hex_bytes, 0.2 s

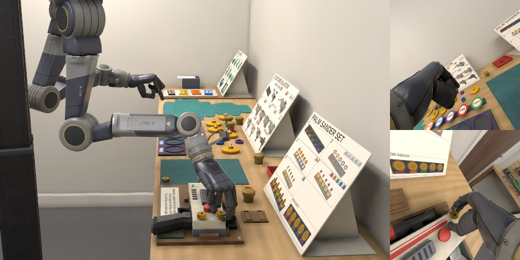R 72 552 1178, -1 100 1, 63 1 -78, 30, tips 14 24 124, 23 69 126, 6 69 125, -10 41 58, -22 40 53. L -125 394 1850, 65 76 3, -76 65 -3, 0, tips 21 -44 80, 17 -48 125, 6 -44 74, -10 -40 66, -22 -39 59. Base. Camera 614, 0 27 96, 100 -1 0

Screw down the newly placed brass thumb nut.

8088027FE8047F843DAAE8008008008008008008008008007FF80681A8067F68277FD7FB809800800800FFF800800800800800800800800800800800800800800800800800800
